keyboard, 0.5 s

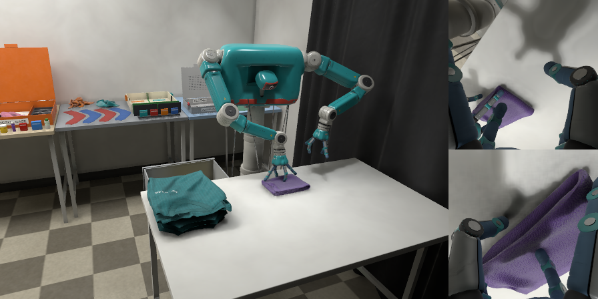R 318 795 1531, 10 97 -20, 39 -22 -89, 51, tips 0 -33 123, 93 0 112, 0 32 123, -92 0 112. L 516 686 1642, -17 98 -7, 92 18 35, 69, tips 0 42 123, 96 0 108, 0 -41 123, -92 0 112. Base. Camera 1615, 1 39 92, 100 -3 0

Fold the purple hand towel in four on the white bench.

R> d1 r1 s2 k3 l1 x19 thumb 0 12 -4 middle 0 -15 -5 ring 2 0 2
